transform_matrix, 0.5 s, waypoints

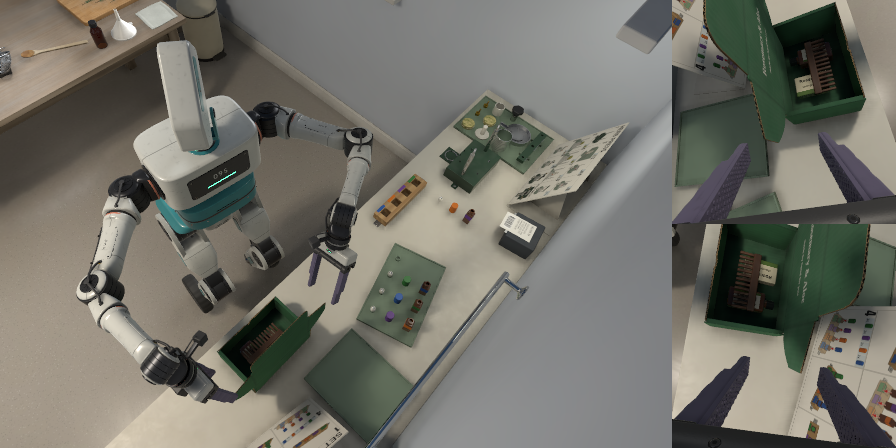R 628 -326 235, 20 27 -94, 96 13 25, 84. L 582 48 211, 27 -44 -86, -96 -13 -24, 84. Base. Camera 932 -302 1487, -34 36 -87, 63 77 7
right matrix: -0.190 0.960 0.204 0.628 0.953 0.130 0.274 -0.326 0.237 0.246 -0.940 0.235; gripper: 0.084
left matrix: 0.009 -0.962 0.273 0.582 -0.890 -0.132 -0.436 0.048 0.456 -0.239 -0.857 0.211; gripper: 0.084
base: 0.000 0.000 0.000

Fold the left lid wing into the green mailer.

right matrix: -0.194 0.960 0.202 0.637 0.953 0.135 0.272 -0.311 0.234 0.245 -0.941 0.178
left matrix: 0.009 -0.962 0.274 0.595 -0.890 -0.133 -0.436 0.021 0.456 -0.240 -0.857 0.159
